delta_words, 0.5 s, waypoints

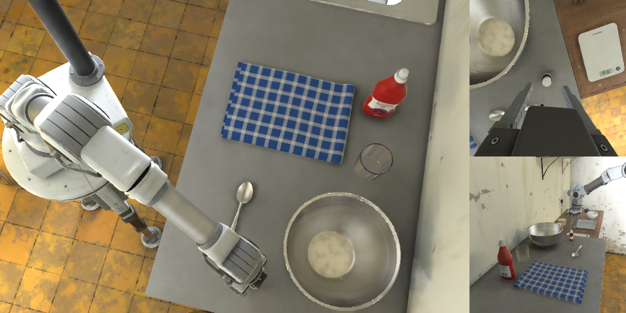R 43 1060 46, 14 99 -10, -61 1 -80, 62. Camera 1174, 0 96 30, 100 0 0

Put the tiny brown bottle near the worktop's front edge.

R right 11 down 84 near 4 tipaway 0
